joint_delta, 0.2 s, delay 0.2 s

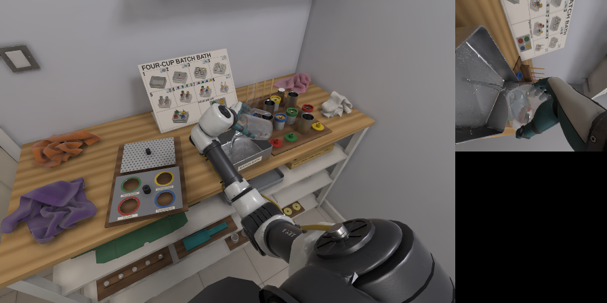R joints 27 14 87 -39 -82 -2, 506 -482 154, -25 -71 -66, 92 -38 6, 87, tips 15 -7 124, 22 96 125, 4 94 126, -13 87 122, -28 91 108. Torso joints 394. Base. Head -37 45. Camera 64 -54 638, 56 -43 -71, -60 -80 1

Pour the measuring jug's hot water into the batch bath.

R497465452382542494485t500526503i498479501m500489499r501499500l500500500 B500500500
